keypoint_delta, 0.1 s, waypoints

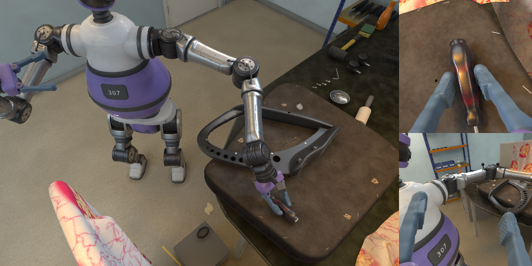R -491 514 624, 90 7 42, 36 40 -84, 100. L 245 844 307, 44 70 -56, -78 0 -62, 26. Camera 983, -3 81 59, 100 3 0

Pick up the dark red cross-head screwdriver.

R500500500 L500488499520501518479501487
